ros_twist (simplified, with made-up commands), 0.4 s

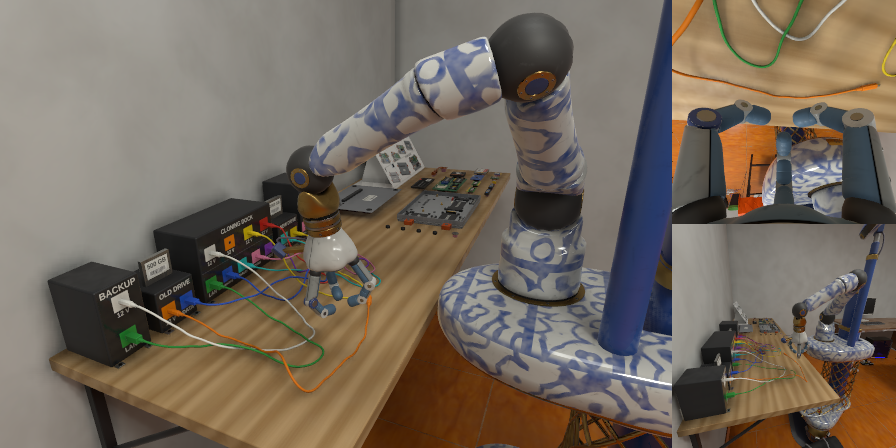R 355 230 95, -10 -14 -98, -32 -93 16, 26, tips 0 -25 133, 17 10 132, -17 10 133. Base. Camera 42 841 494, 43 -83 -34, -89 -45 -4

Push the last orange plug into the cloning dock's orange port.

twist: {linear: {x: 0.029, y: -0.154, z: -0.046}, angular: {x: -0.35, y: -0.39, z: -0.45}}
gripper: {position: 0.018}
thumb: {thumb_x: 0.000, thumb_y: 0.007, thumb_z: 0.000}
index: {index_x: -0.004, index_y: -0.003, index_z: -0.001}
middle: {middle_x: 0.005, middle_y: -0.002, middle_z: -0.001}
cmd_vel: {linear: {x: 0.000, y: 0.000}, angular: {z: 0.000}}
